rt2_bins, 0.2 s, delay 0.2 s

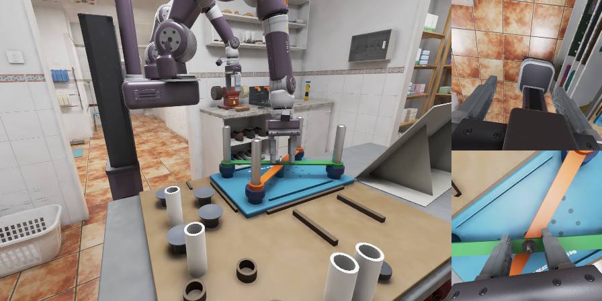R 312 -399 949, -8 -19 -98, -92 40 0, 49. L 438 180 1137, 0 0 -100, 0 -100 0, 94. Base. Camera -108 -884 1192, 40 86 -32, 90 -43 -2

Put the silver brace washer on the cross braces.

0 128 127 136 128 128 128 104 128 128 128 128 128 128 0 128 128 128
